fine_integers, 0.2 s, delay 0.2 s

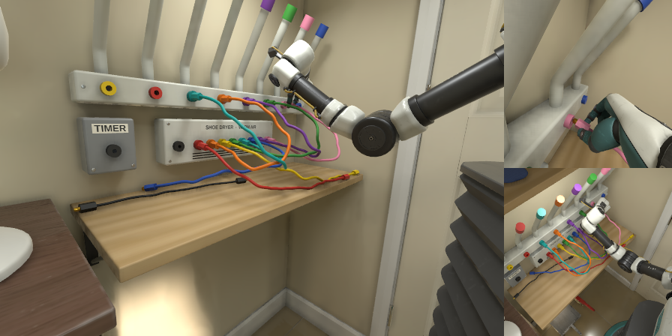R 581 -536 1032, 40 -40 -82, -26 -91 32, 2, tips 20 36 124, 16 61 125, 6 45 62, -10 44 55, -22 42 50. Base. Camera 299 355 979, 43 -88 -20, -89 -45 3
58112,-53647,103151,26675,-2475,6469,198,2029,3593,12353,1552,6051,12511,609,4530,6220,-1008,4354,5524,-2198,4208,5041,0,0,0

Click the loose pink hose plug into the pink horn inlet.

57972,-53516,102581,26804,-1935,6564,0,1929,5093,11853,1952,3951,11711,611,4507,6173,-994,4394,5517,-2232,4190,5015,7,-4,2
